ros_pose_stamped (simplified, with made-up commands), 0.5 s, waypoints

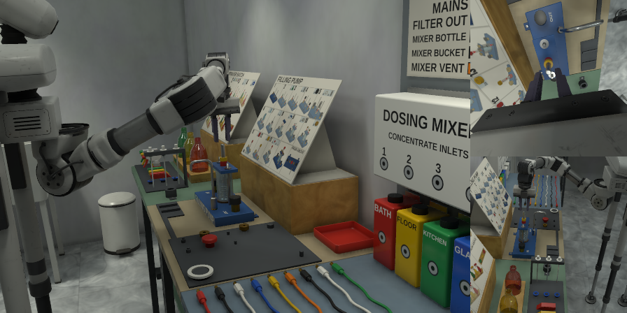R 687 179 230, 0 0 -100, -100 1 0, 26. Base. Camera 315 -1135 485, 29 93 -23, 95 -31 -5
pose: {position: {x: 0.6872, y: 0.1793, z: 0.2299}, orientation: {x: -0.704, y: 0.710, z: 0.000, w: 0.001}}
gripper: {position: 0.0260}
base: {forward: 0.0000, left: 0.0000, turn_left: 0.000}

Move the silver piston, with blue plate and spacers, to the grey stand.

pose: {position: {x: 0.6878, y: 0.1801, z: 0.1970}, orientation: {x: -0.704, y: 0.710, z: 0.000, w: 0.001}}
gripper: {position: 0.0220}
